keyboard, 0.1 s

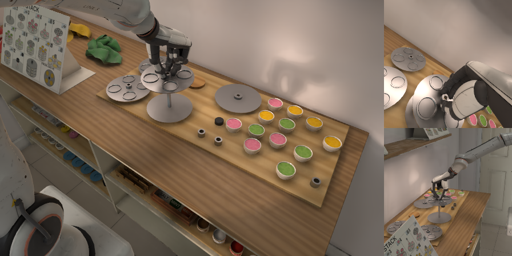R -78 485 755, 1 100 4, 63 -3 78, 12, tips 21 50 176, 35 84 178, 9 83 177, -15 61 79, -31 59 72. Base. Camera 1514, 1 70 71, 100 -1 0

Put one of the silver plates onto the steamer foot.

> f2 x12
